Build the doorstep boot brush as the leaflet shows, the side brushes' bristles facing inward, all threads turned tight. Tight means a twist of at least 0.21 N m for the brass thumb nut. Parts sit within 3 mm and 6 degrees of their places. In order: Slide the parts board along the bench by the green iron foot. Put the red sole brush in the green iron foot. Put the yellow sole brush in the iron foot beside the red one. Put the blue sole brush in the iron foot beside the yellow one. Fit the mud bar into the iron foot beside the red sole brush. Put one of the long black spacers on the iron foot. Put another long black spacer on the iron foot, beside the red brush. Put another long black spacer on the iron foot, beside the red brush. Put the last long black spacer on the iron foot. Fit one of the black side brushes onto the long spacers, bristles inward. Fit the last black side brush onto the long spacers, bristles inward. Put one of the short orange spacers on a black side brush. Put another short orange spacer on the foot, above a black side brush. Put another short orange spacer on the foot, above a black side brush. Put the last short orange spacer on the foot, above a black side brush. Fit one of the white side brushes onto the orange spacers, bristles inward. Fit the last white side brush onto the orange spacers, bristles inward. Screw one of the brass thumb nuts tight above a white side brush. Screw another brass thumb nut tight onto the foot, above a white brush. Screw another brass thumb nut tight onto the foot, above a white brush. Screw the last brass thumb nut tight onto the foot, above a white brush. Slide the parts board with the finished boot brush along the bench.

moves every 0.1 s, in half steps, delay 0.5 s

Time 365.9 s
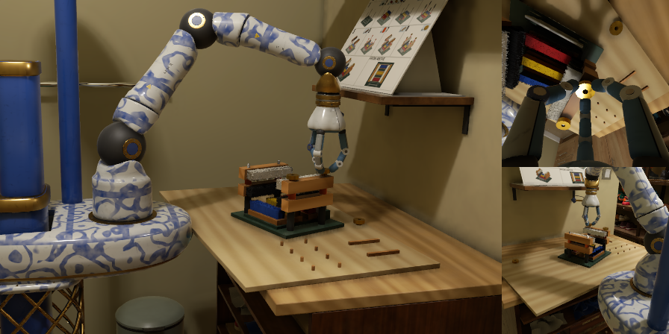C511 R546563601500600500536500407023t500481647i517509646m483510646e467483614

R498502496498616502500t500512494i486496494m514491493
R498502498498616502500
R498502498500618500500m515492493
R498502498500618500500
R498502498500610502500
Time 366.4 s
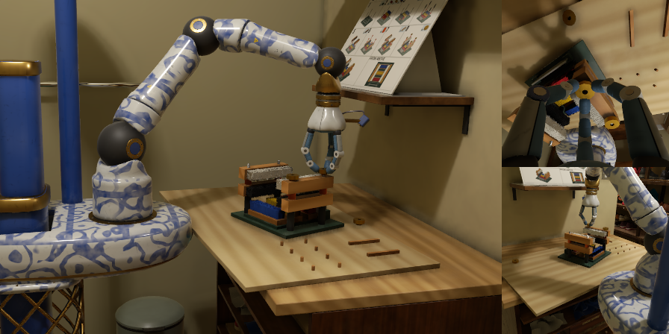C511 R546563601500600500446500416023t500481647i516509646m482509646e468486620

R498502500500570502500
hold
hold
hold
R500502500500492500500t500506498i493497497m508495497
